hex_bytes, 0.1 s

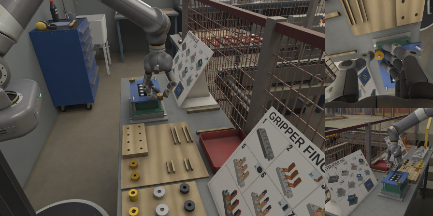R -27 434 827, 1 100 0, -99 1 10, 25, tips 0 -24 176, 30 17 176, 0 24 178, -30 16 176. Base. Camera 1427, -2 53 85, 100 4 0

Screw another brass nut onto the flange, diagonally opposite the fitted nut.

800800800800800800CD58007EA803800814800800817802800814800800800800
